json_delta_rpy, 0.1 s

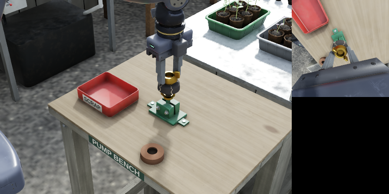R 559 -165 131, 2 0 -100, 100 -2 2, 43. Camera -41 -776 711, 52 61 -61, 76 -65 0

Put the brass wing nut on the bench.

{"arm": {"position": {"x": 0.0, "y": -1.2, "z": 6.5}, "rotation": {"roll": -0.1, "pitch": 0.1, "yaw": -1.1}, "grip": 0.30}}
